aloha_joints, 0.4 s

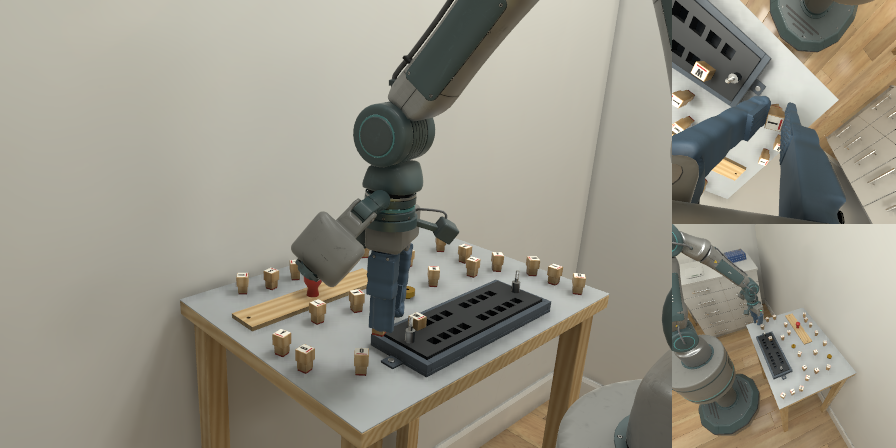R joints -5 13 131 2 36 -13, 413 41 94, 0 2 -100, -29 96 2, 19. Torso joints 109. Camera -35 643 494, 63 -70 -34, -74 -67 2
[-0.094, 0.228, 2.280, 0.034, 0.633, -0.230, 0.21, 0.109]

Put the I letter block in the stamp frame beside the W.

[0.169, 0.258, 2.229, 0.009, 0.669, -1.277, 0.00, 0.109]
